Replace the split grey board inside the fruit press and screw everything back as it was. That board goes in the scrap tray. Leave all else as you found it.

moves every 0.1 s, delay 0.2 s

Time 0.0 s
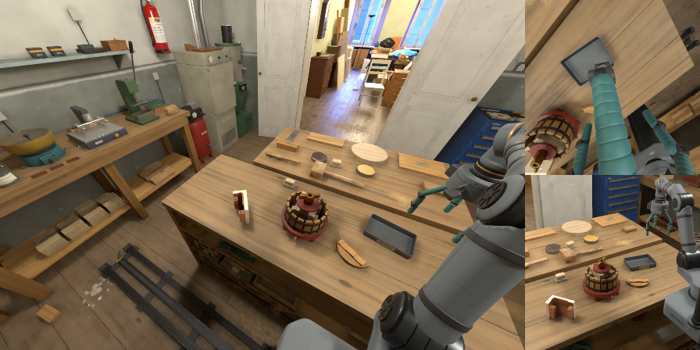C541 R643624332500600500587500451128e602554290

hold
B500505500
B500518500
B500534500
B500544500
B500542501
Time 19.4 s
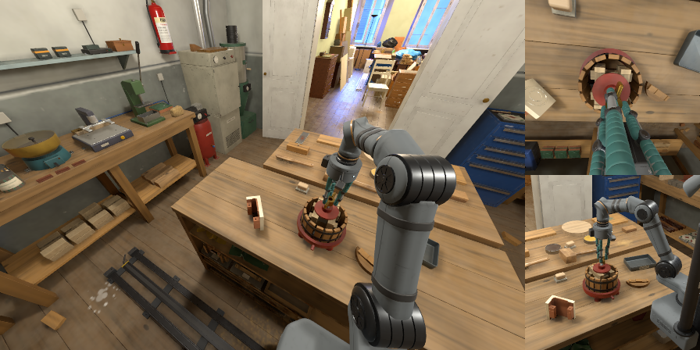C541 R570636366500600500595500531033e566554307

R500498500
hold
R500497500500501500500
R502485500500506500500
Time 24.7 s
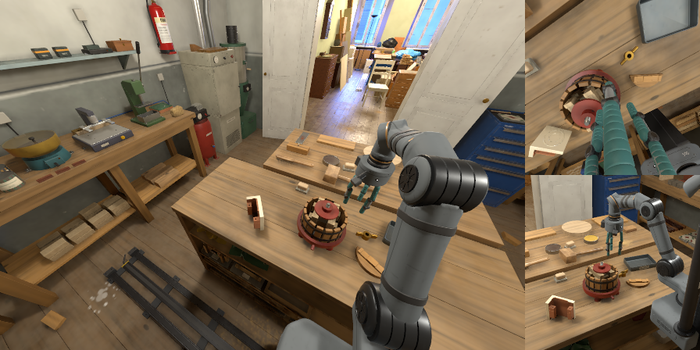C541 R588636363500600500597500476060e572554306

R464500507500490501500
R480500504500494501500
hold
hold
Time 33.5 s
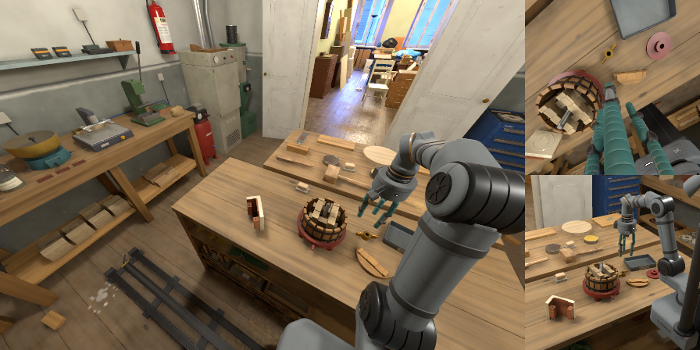C541 R596637349500600500593500463056e576550295

R455500528500505500500
R456500528501504500500
R457500528501504501500
R462500524501504501500
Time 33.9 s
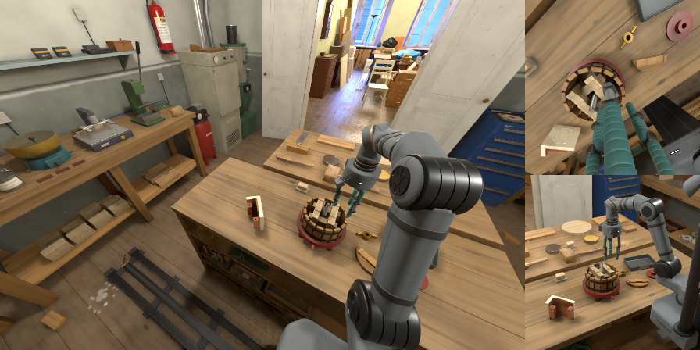C541 R577636361500600500590500457056e567552304

R469500519500504500500
R483499511500503500500
R494499504
R501500500
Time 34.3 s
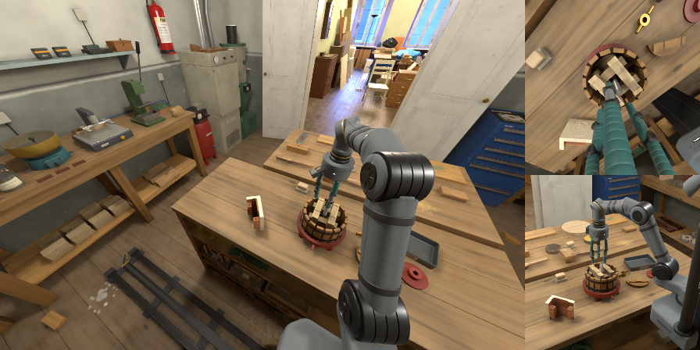C541 R564636369500600499587499452056e560556311

hold
hold
hold
R501515500
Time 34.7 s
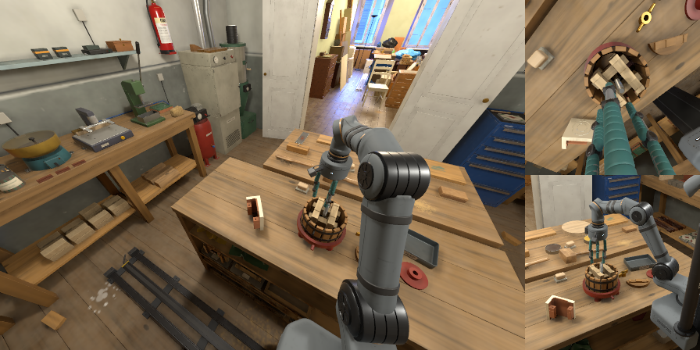C541 R564636370500600500587500451056e560556311

R501529499501500500500
R501533499
R500529500
R499526501
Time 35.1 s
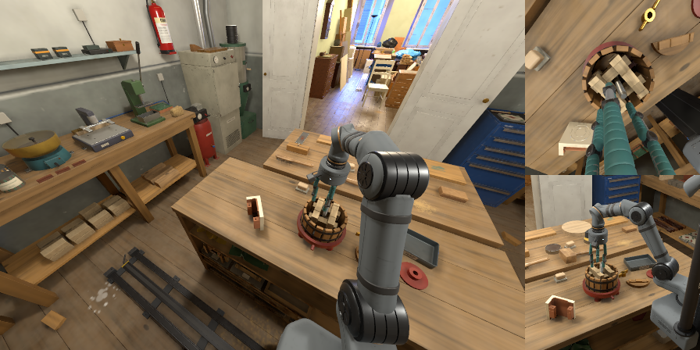C541 R564646369500600500587500451056e560556312

R499522501
R499513501
hold
hold
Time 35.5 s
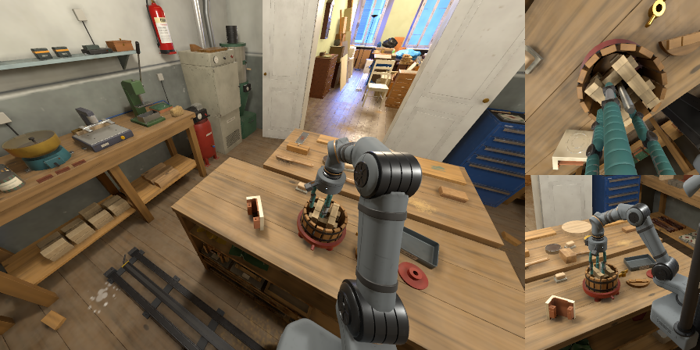C541 R564655369500600500587500451056e560558315

R500499499500500500460
R500500500500500500460
R501500500500500500460
R500500500500500500460
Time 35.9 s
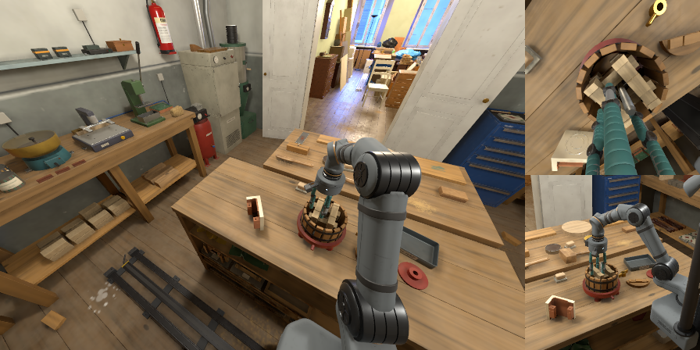C541 R564655370500600501587500451048e560558315

R500500500500500500460
hold
hold
hold
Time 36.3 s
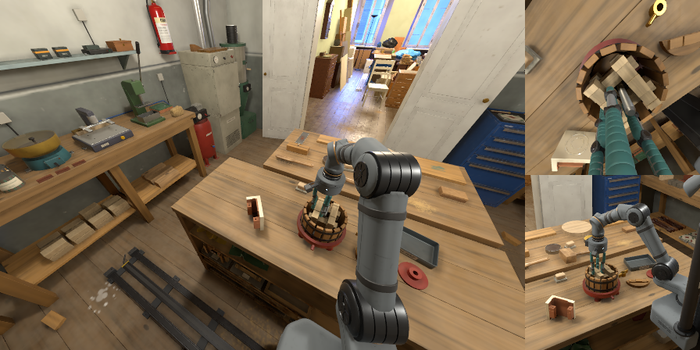C541 R564655370500600500587500451039e560558315

hold
hold
R500484500
R500467500
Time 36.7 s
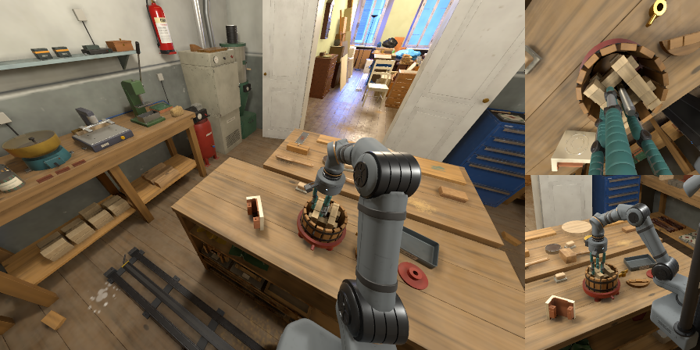C541 R564655370500600500587500451038e560558315

R499453499
R494450501
R477464509
R459483516
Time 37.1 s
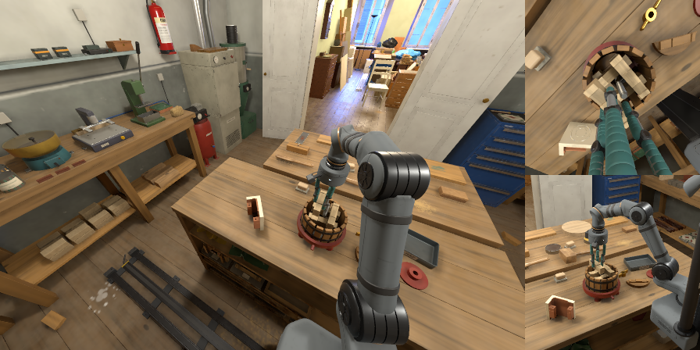C541 R563638370500600501587501451038e560555311

R447495520
R446500521
R449507520
R453515519
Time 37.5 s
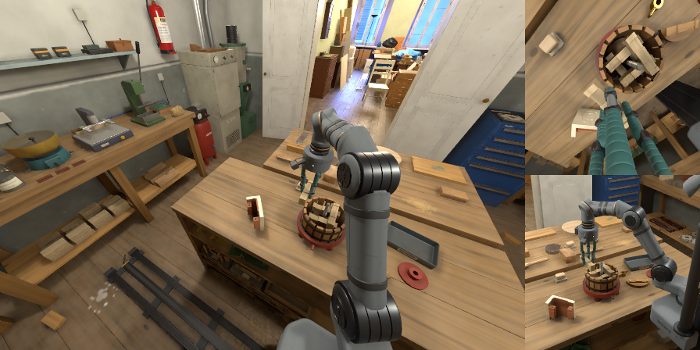C541 R544633377501600500587499451038e549560319

R464531515
R477545510
R491553505
R498554502
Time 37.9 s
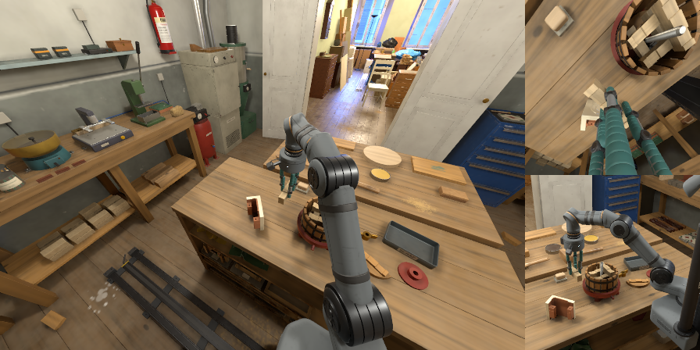C541 R529643383501600500587499451038e540567325

R501555501
R501556501
R501552500
R501545500
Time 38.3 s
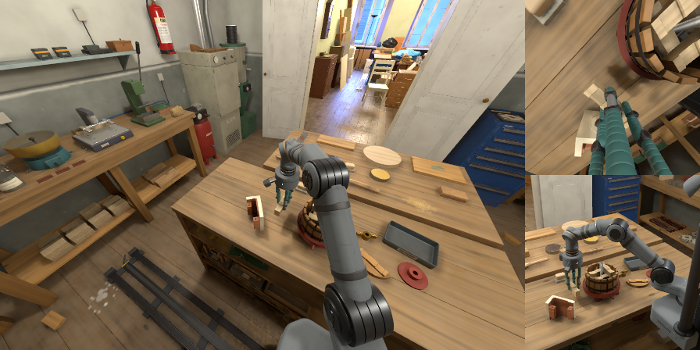C541 R527669385500600500587500451038e538574331

R502532500
R501520500
R501510499
hold
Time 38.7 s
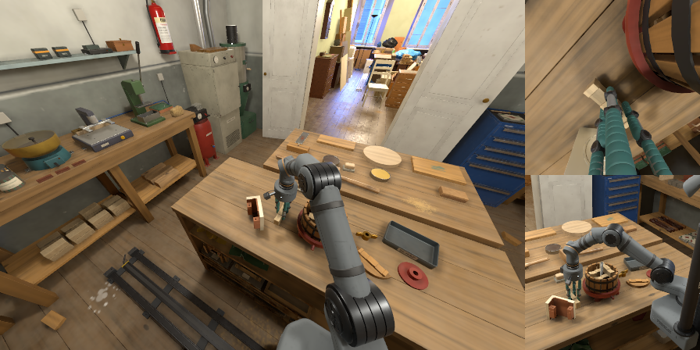C541 R528684384500600500587500451038e537580334

hold
hold
hold
R500500501500500500518
hold
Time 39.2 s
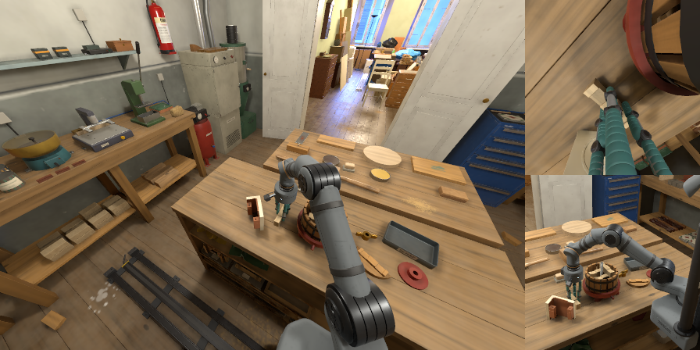C541 R528685384500600500587500451038e537580335

hold
hold
hold
hold
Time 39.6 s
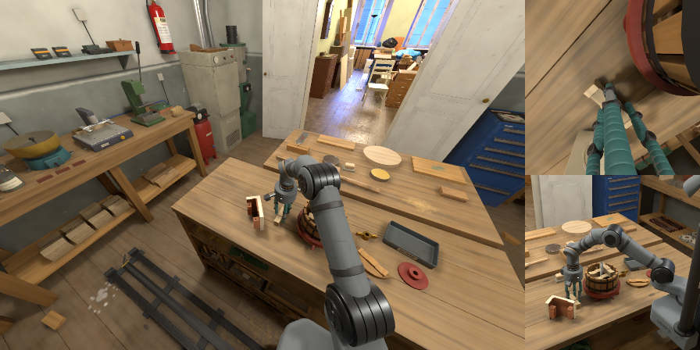C541 R528685385500600500587500451056e537580335

R500498500
R500485500
R500470499500498500500
R500457499500492500500
R501450499500486500500
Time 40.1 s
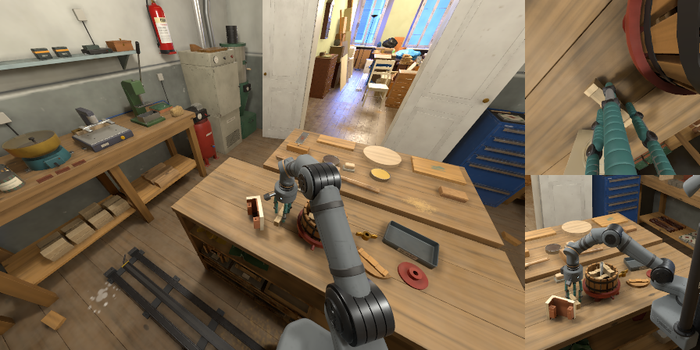C541 R528682384500600500587500451056e538579334

R501448500500483500500
R501448499499482500500
R502448498499482499500
R507449496499483499500
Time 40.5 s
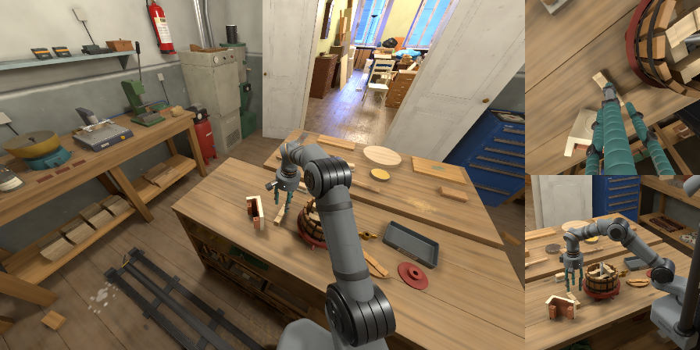C541 R528659385500600501596501471056e540570327

R519458491499483500500
R534468486499483500500
R544482482499482500500
R548494480500482499500
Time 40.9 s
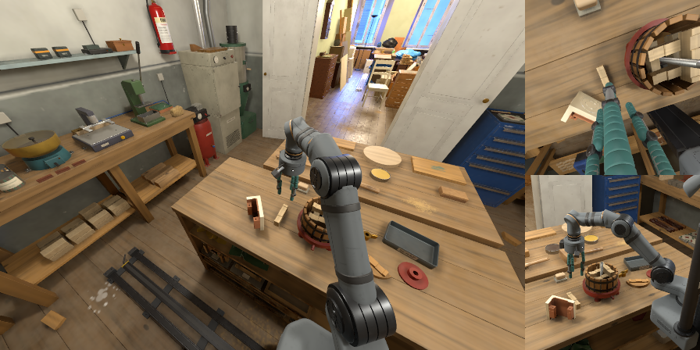C541 R534639382500600501600500496056e545564322

R549500479499483499500
R549500478499483499500
R549500479499483500500
R548500480499483500500
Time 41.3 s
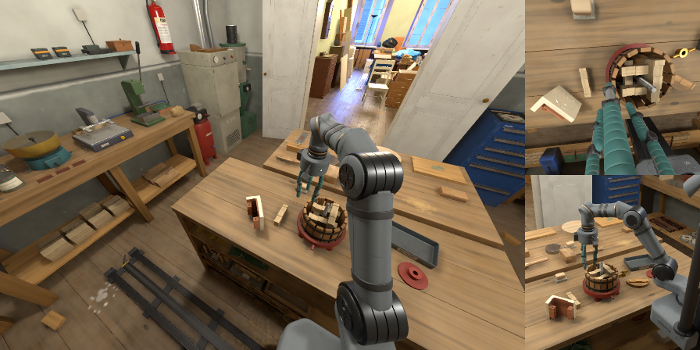C541 R554636373500600501598500522056e558556313

R543500482500483499500
R534501485500484499500
R519500492499490500500
R506500498499496500500
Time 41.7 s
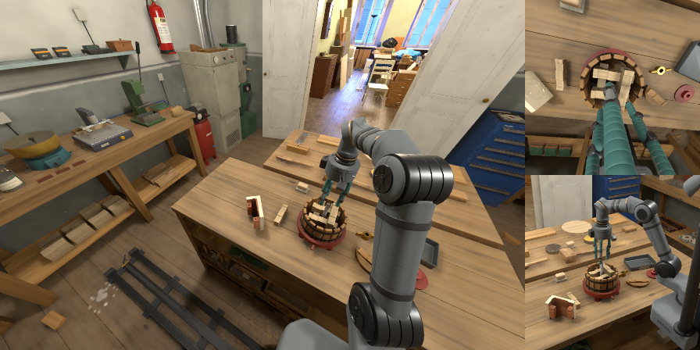C541 R572636365500600501589500546056e568553305

hold
hold
R499514500
R498529500
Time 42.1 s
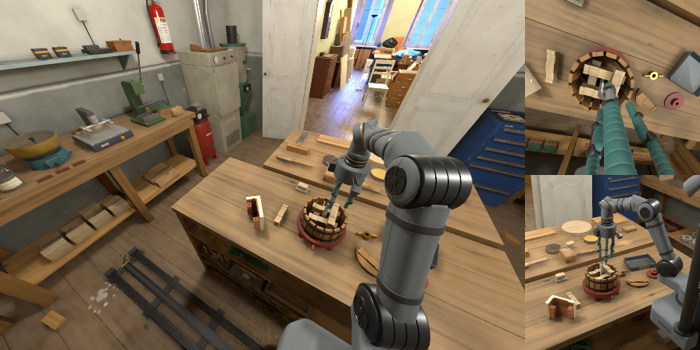C541 R576636363500600500586500552056e570553305

R498534500
R499530500
R500526499
R501522499
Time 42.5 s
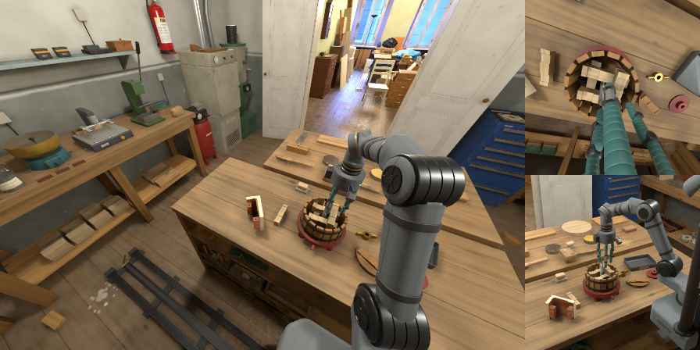C541 R575646363500600500586500552056e569555307

R501513500
hold
R500500499
R500500499500500500460
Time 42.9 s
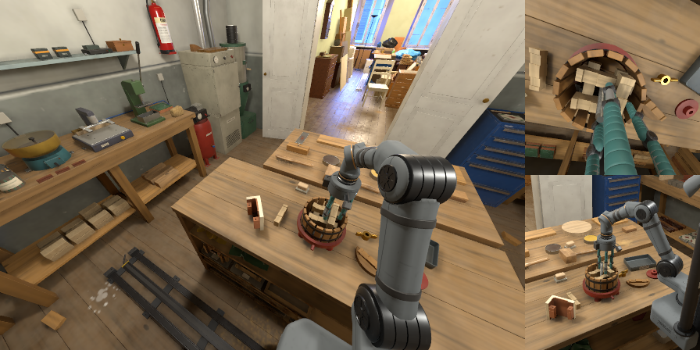C541 R575655363500600500586500552056e570556310

R500500500500500500460
R500500501500500499460
R500500500500500500460
R500500500500500500460
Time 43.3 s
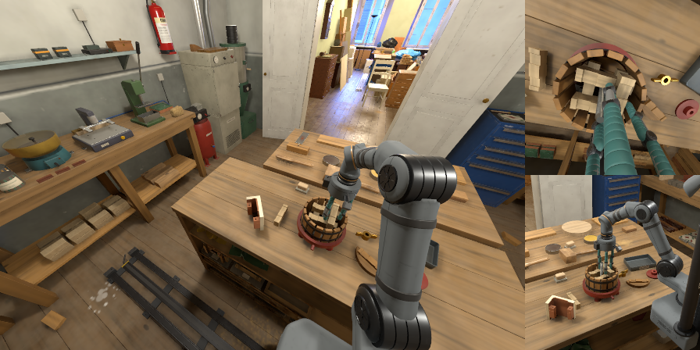C541 R575655363500600500586500552048e570556310

R500500500500500500490
R500500500500500500490
R500500500500500500490
hold
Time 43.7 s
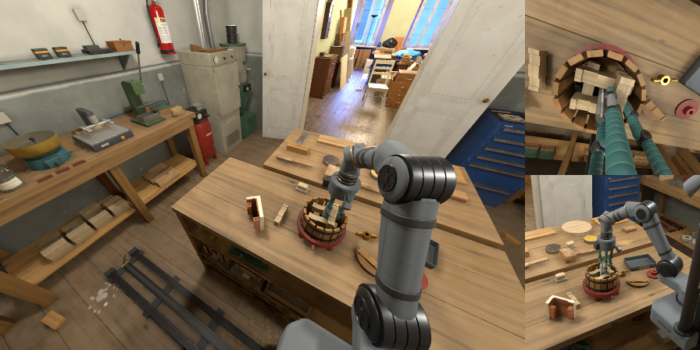C541 R575655363500600500586500552039e570556310

hold
hold
hold
R500485500
R500470500
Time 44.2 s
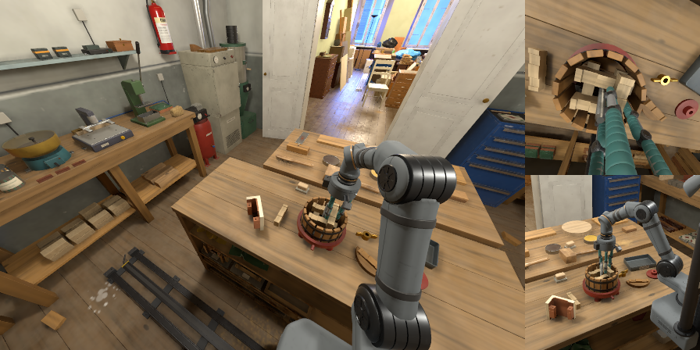C541 R575655363500600500586500551038e570556310

R500457499
R500454495
R502463481
R504477465
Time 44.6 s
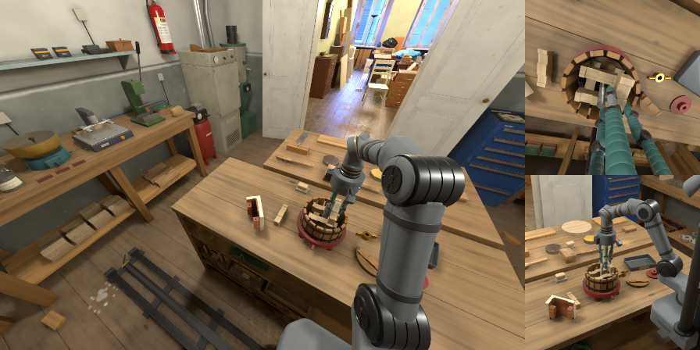C541 R575642363500600501586500552038e569553304

R506489453e499485457
R507497448
R506502447
R506505449
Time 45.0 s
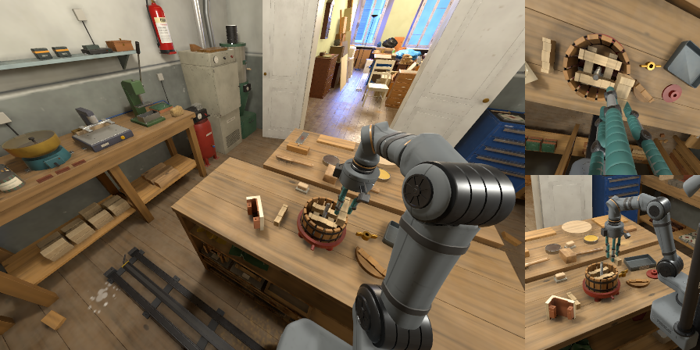C541 R577633350500600501586499552038e569548292

R506514453
R506526459
R503539473
R502548486
